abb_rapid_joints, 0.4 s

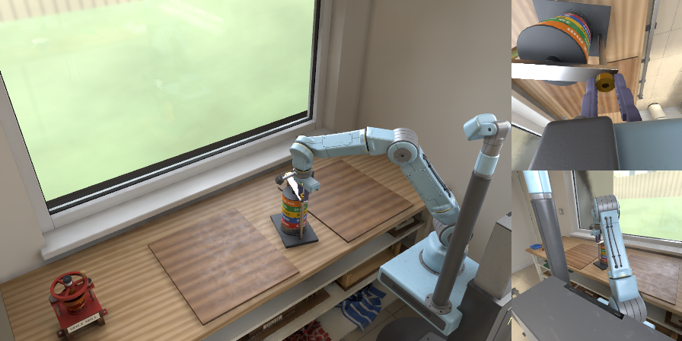R joints -51 30 -10 77 -20 87 106, 458 389 239, 0 0 -100, -100 3 0, 23. Torso joints 464. Base. Camera -533 1281 1241, 68 -47 -56, -57 -82 -1
MoveAbsJ [-50.6,30.2,-10.1,77.1,-20.1,87.2,106.3], vmax, fine, tool0;
g_MoveTo 22.8;
Set_torso [464.1];
Set_base [0.0,0.0,0.0];

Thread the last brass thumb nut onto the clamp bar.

MoveAbsJ [-56.8,30.0,-20.6,79.1,-14.8,87.1,152.3], vmax, fine, tool0;
g_MoveTo 0.0;
Set_base [0.0,0.1,0.0];
